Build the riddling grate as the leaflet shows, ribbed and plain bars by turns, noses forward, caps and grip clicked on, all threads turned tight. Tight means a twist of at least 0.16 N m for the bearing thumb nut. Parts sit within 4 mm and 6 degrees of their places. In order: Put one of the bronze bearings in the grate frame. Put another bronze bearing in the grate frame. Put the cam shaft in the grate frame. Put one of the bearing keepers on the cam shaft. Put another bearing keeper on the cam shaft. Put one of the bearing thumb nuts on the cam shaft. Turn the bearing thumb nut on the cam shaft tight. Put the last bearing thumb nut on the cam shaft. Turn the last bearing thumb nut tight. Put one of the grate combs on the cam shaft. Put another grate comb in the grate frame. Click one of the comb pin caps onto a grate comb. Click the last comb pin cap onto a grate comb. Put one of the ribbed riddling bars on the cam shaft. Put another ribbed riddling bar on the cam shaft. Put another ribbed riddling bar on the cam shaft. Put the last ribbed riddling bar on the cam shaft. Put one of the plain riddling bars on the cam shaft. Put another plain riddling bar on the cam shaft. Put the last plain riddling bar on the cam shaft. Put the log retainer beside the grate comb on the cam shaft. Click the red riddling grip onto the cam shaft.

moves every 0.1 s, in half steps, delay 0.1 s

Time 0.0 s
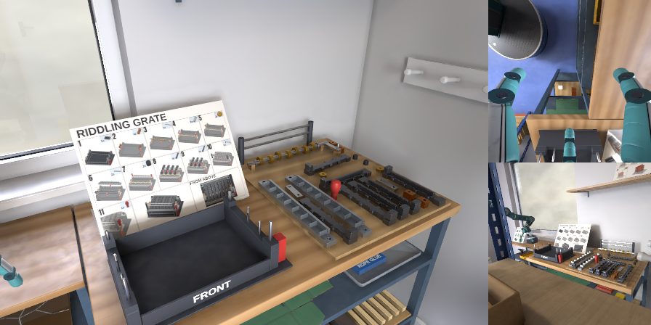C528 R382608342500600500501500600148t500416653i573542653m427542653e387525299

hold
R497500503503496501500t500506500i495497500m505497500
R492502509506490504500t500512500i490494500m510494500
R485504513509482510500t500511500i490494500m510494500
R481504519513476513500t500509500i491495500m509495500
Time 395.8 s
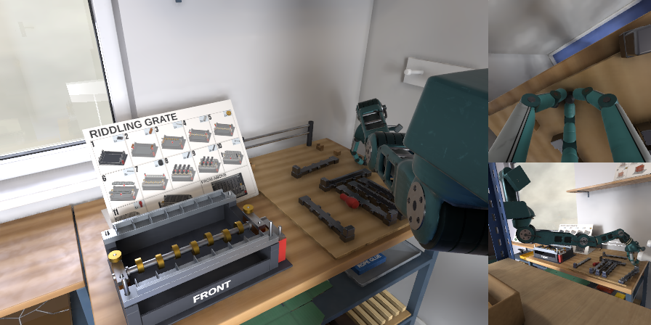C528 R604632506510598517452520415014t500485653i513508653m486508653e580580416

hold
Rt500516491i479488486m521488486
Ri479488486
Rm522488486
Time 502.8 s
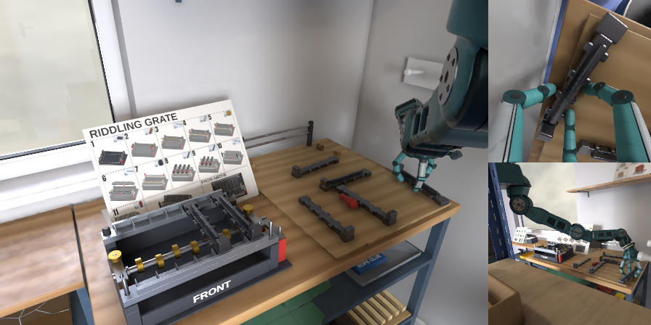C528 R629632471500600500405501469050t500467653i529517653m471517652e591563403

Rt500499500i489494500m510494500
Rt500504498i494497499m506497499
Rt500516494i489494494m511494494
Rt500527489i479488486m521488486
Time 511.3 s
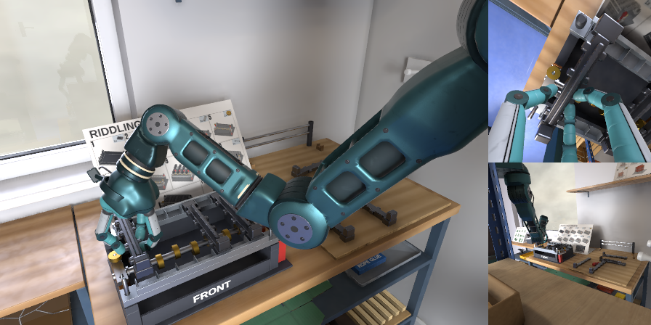C528 R447605373493600506586503551025t500469653i513508649m487508649e522575354

Ri492481490m509481490
R503494499i492481490m509481490
Ri492481490m509481490
Ri492481490m509481490
R500496500502500501500i492481490m509481490
R502500501504500502500i492481490m509481490
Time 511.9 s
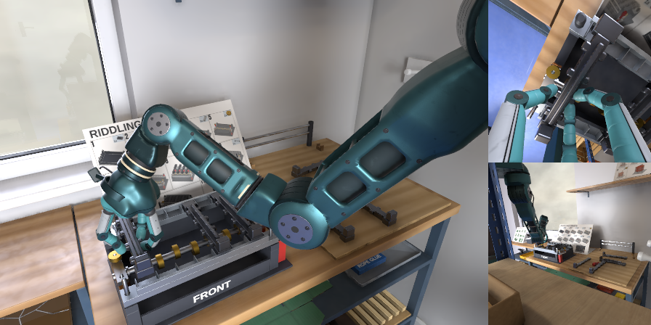C528 R448605373493600506586503551025t500469653i513508649m487508649e522575354

R504502502505500504500i492481490m509481490
R504504502507502505500t500537480i492481490m509481490
R502504501i492481490m509481490
R503504499504500502500i492481490m509481490
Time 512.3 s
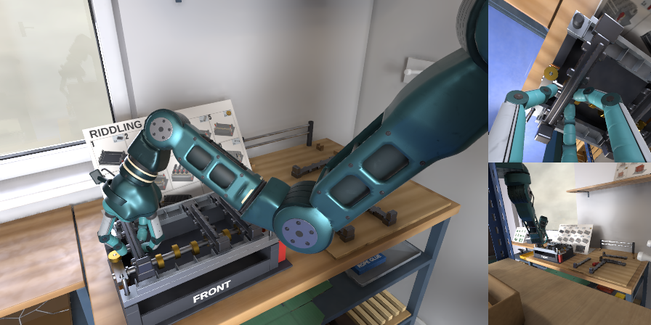C528 R448607373491599509587503550025t500469653i513508649m487508649e523576353

R503504497i492481490m509481490
R504504495i492481490m509481490
R504504495i492481490m509481490
R503504497i492481490m509481490
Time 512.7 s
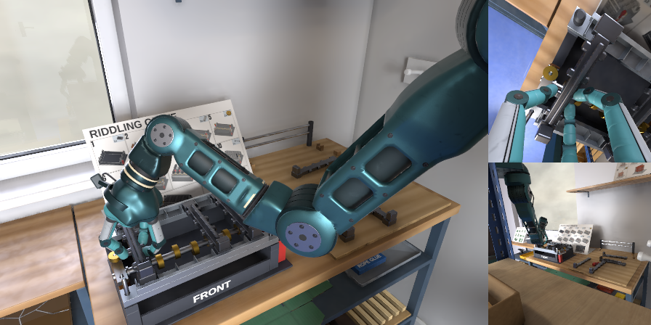C528 R448609373491599510586503550025t500469653i513508649m486508649e525577352

R503504499i492481490m509481490
R500506500i492481490m509481490
R500506500i492481490m509481490
R500506500i492481490m509481490
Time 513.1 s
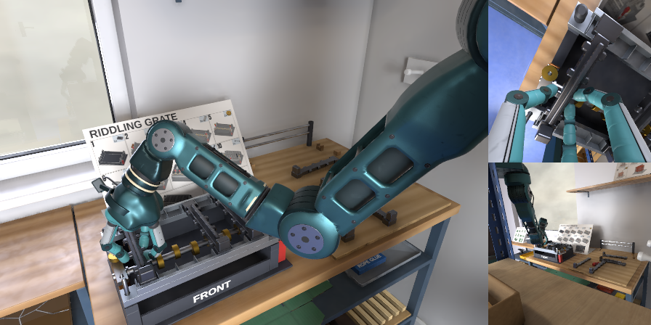C528 R448611373491599510586503550025t500469653i513508649m486508649e525578352

R502506501i492481490m509481490
R502506501i492481490m509481491
R502506501i491481490m509481491
Ri492481490m509481491
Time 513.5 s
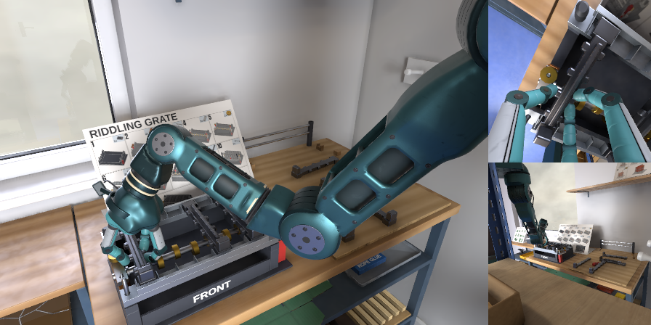C528 R448612373491599510586503550025t500469653i514508649m486508649e526578351

Ri492481490m509481491
R500496500i492481490m509481491
Ri492481491m509481492
Ri492481491m509481492
Ri492481491m509481491
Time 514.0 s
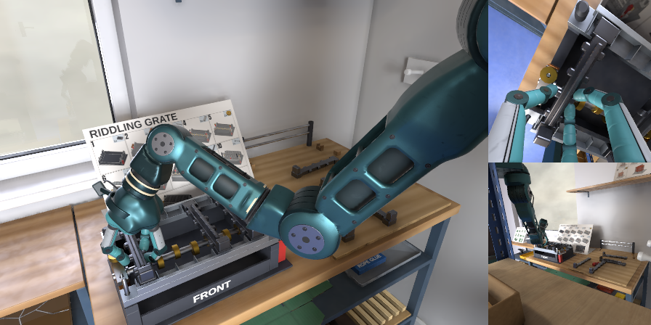C528 R448612373491599510586503550025t500469653i514508649m486508649e526578352

Ri492481491m509481491
Ri492481491m509481491
R502500501t500520492i494493496m506493496
Rt500499500i499500500m501500500
R502500501500500500500i501501500m499500500
Rt500499500i502501500m498501500
Rt500499500i502501500m498501500
